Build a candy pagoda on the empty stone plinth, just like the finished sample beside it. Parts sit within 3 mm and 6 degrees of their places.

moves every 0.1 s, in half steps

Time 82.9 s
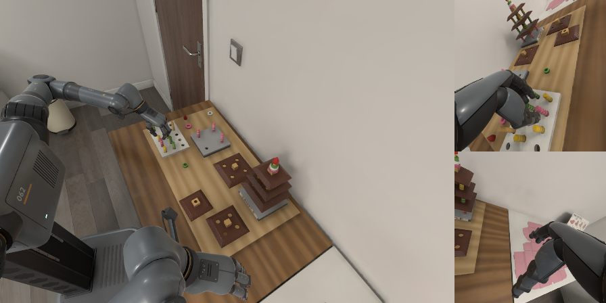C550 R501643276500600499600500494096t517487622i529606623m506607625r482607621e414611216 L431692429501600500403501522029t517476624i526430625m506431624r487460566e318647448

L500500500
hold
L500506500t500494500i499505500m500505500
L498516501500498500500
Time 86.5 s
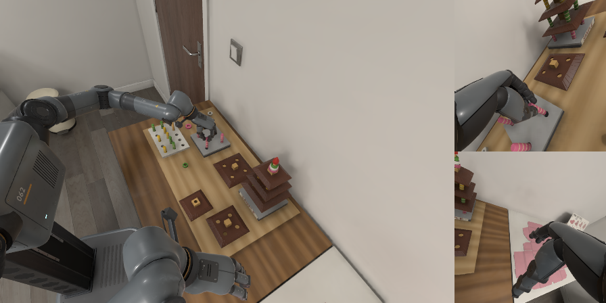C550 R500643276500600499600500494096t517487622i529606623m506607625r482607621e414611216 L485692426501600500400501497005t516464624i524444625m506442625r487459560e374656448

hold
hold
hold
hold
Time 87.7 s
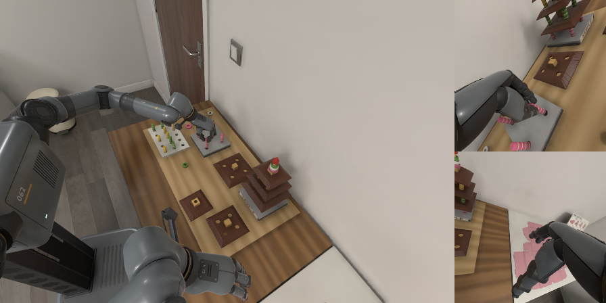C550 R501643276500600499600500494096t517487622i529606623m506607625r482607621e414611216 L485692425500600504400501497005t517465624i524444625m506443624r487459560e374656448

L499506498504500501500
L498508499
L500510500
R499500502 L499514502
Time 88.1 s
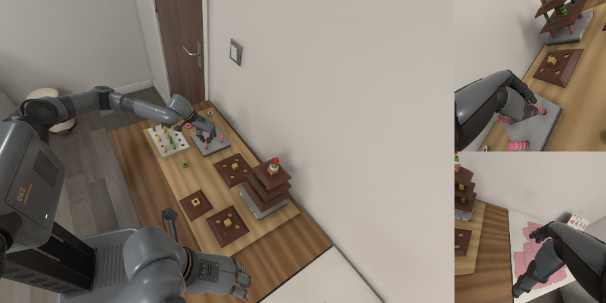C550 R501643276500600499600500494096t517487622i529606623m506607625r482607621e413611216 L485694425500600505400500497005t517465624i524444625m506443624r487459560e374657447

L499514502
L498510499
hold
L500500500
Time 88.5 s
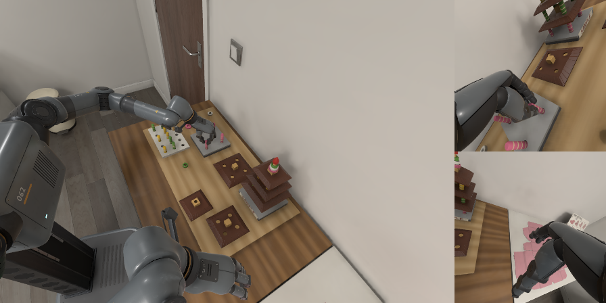C550 R501643276500600499600500494096t517487622i529606623m506607625r482607621e414611216 L484696425500600505400500497005t517465624i524444625m506443624r487459560e373657447

hold
Lt500495498i500503499m500502499
Lt500498500i500501500m500501500
Lt500501500i500499500m500499500
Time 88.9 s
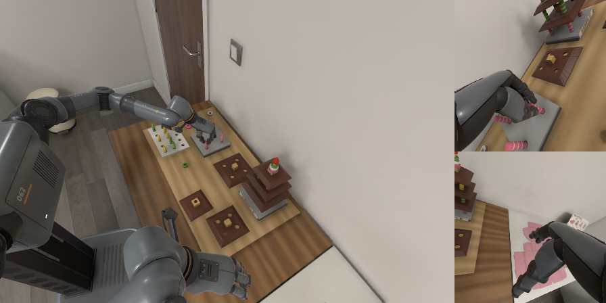C550 R501643276500600499600500494096t517487622i529606623m506607625r482607621e414611216 L484696425500600505400500497005t517465624i524443625m506443625r487459560e373657447

Lt500501500i500499500m500498500
Lt500502500i500498500m500498500
R501500498 L501500498t500502500i500497500m500497500
Lt500505500i501493500m500495500r500500501
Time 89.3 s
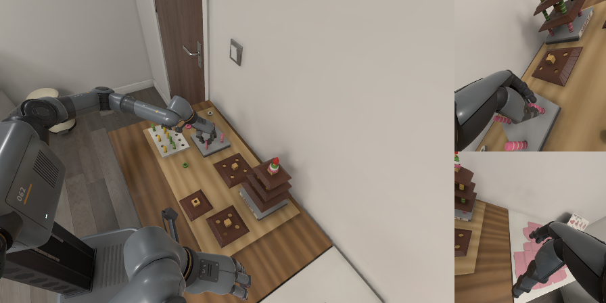C550 R501643276500600499600500494096t517487622i529606623m506607625r482607621e414611216 L484696425500600505400500497010t517467624i525441625m506440625r487459560e374657447

Lt500509499i501489499m500490500r500501504
Lt500512499i501487499m500487500r500501505
Li501491500m500491500r500501505
Lt500505500m500496500r500500503
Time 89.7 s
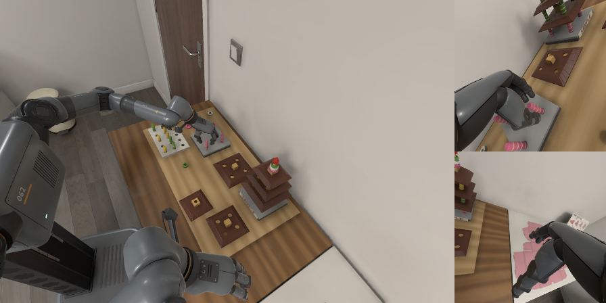C550 R501643276500600499600500494096t517487622i529606623m506607625r482607621e414611216 L485696425500600505400500497035t517479623i526427625m506427625r487460565e374657447

Li500499500r500500502
L499498502
L500488500
L502474499500498500500
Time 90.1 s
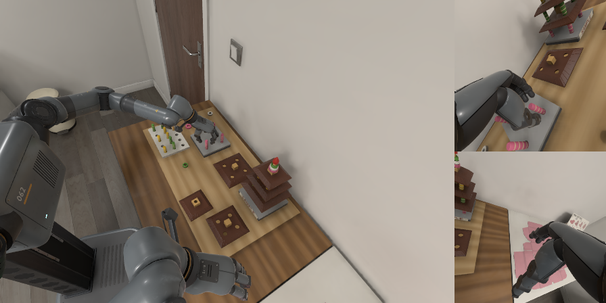C550 R501643276500600499600500494096t517487622i529606623m506607625r482607621e413611216 L485694425500600505400500497036t517480624i526427625m506427625r487460566e374657447

L513462489498490499500
L528460478498482499500
R500500500 L551476462498476499500
R500500500 L567494447499474498500
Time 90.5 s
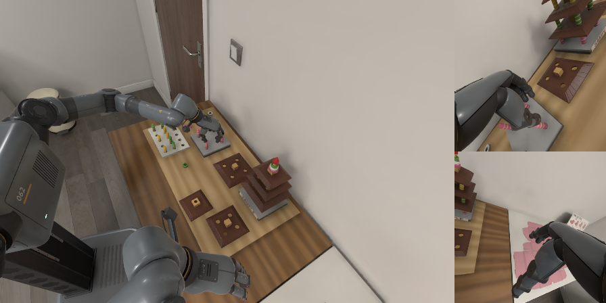C550 R500643276500600499600500494096t517487622i529606623m506607625r482607621e414611216 L491688421500600504401500485036t517480624i526427625m506427625r487460566e382657444

L565508449499476498500
L555512456498478499500
L549514461498480499500
R499498502 L549518463499480498500
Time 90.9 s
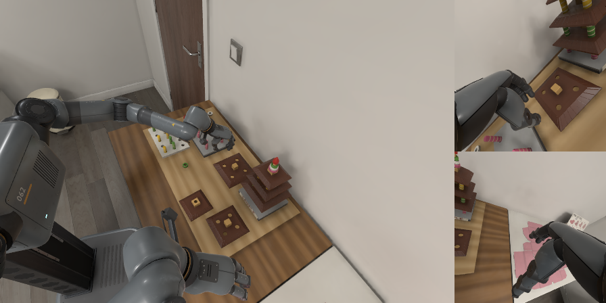C550 R500643276500600499600500494096t517487622i529606623m506607625r482607621e413611216 L505690409500600502406500467036t517480624i526427625m506427625r487460566e397659433

L559526455499478498500
L567530449499474498500
L557528455499476498500
R499500498 L540526467501484498500
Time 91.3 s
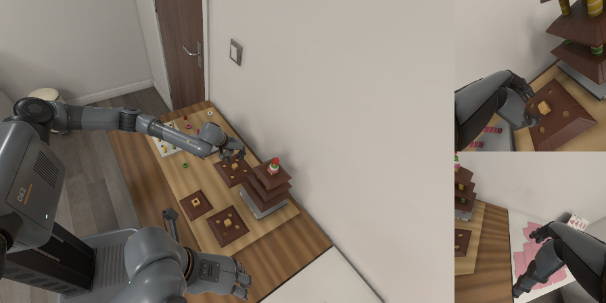C550 R501644276500600499600500494096t517487622i529606623m506607625r482607621e414611216 L518696400500600501413501451036t517480624i526427625m506427625r487460566e409659418

R498498501 L518522486501492498500
L504514499499496498500
L499508504
L500504500500500500500
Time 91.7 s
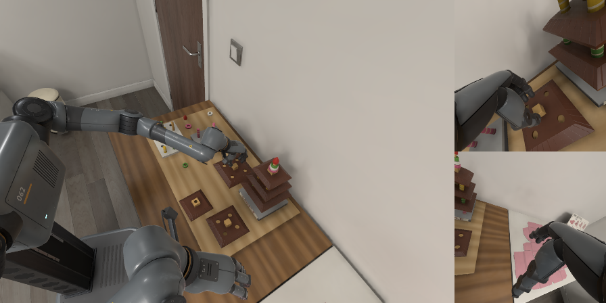C550 R501643276500600499600500494096t517487622i529606623m506607625r482607621e414611216 L519699399501600501414501448036t517480624i526427625m506427625r487460566e411659414

hold
hold
R499500498 L498510499t500496500i500502500m500503500
R498500499 L498522501t500494500i500505500m500505500e499500504
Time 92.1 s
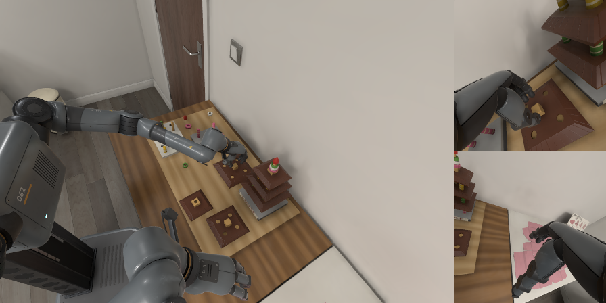C550 R501643276500600499600500494096t517487622i529606623m506607625r482607621e414611216 L519700399501600501414501448035t517479624i526427625m506428625r487460566e411659414

L499528502m500505500e498504499
L501526502t500495500i500505500m500505500e499506496
L500520500t500496500i500505500m500505500
L498510499t500496500i500505500m500505500
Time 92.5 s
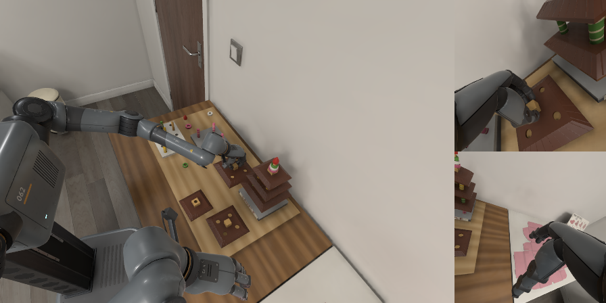C550 R501643276500600499600500494096t517487622i529606623m506607625r482607621e413611216 L519705399501600501414501448022t517473624i525434625m506434625r487460566e410660414

L498504499t500501500i500505500m500505500
L500502500t500499500i500501500m500501500
Lt500495499i500501500m500502499
Lt501489497i500502499m500502498r500500497
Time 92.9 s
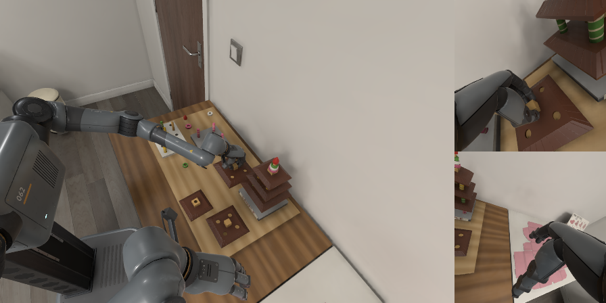C550 R500643276500600499600500494096t517487622i529606623m506607625r482607621e413611216 L519706399501600501414501448020t517473624i525436625m506437625r487460566e410660413

hold
L500498500t501491498i500504499m500504499r500500497
L499486502m500505499r500500497
L497470503r500500497
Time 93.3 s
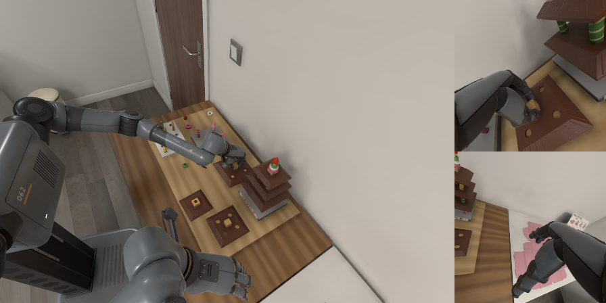C550 R501643276500600499600500494096t517487622i529606623m506607625r482607621e413611216 L519704399501600501414501448018t517471623i525436625m506436625r487460562e410660414

L493444511r500500497
L486426521
L477426531r500499497
L472440536
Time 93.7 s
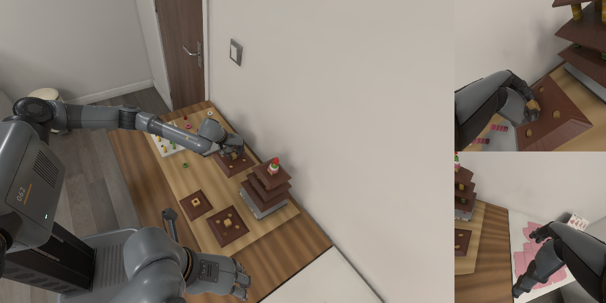C550 R501643276500600499600500494096t517487622i529606623m506607625r482607621e413611216 L516692403501600501414502448018t517471624i525436625m506437625r487460559e409657419

R499500502 L474460535
L477470533r500499499
L468472543
R499498498 L456468559e462490552
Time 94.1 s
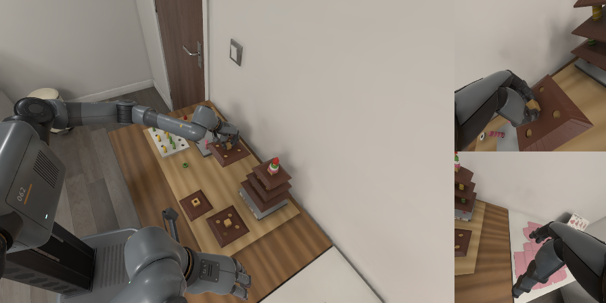C550 R501644276500600499600500494096t517487622i529606623m506607625r482607621e414611216 L510685411501600501414501449018t517471624i525436625m506437625r487458557e404656427

R498498499 L446472571r500499499
R498498501 L445482575
L455492563
L465496549
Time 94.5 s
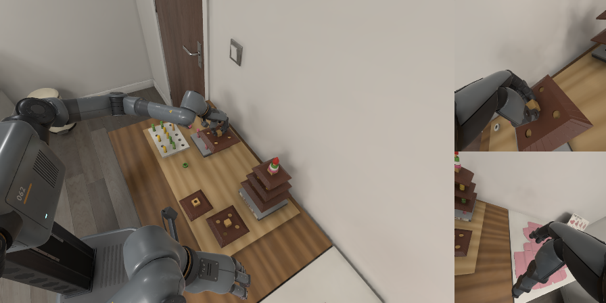C550 R501643276500600499600500494096t517487622i529606623m506607625r482607621e414611216 L498681428501600501414501448018t517471624i525436625m506437625r486457556e393656438

L465500547
L459502555
R498498499 L461508556
L468512545
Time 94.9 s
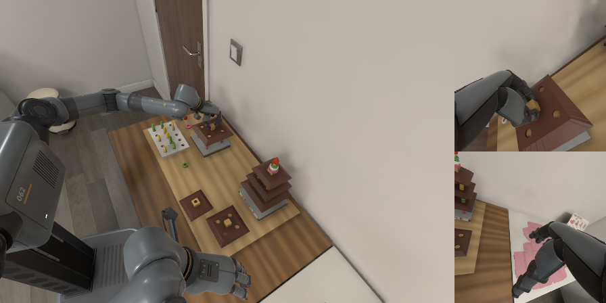C550 R501643276500600499600500494096t517487622i529606623m506607625r482607621e414611216 L490682439501600501414501448018t517471624i525436625m506437625r486457556e383656444

L481514526
L494512507
L501508498
hold
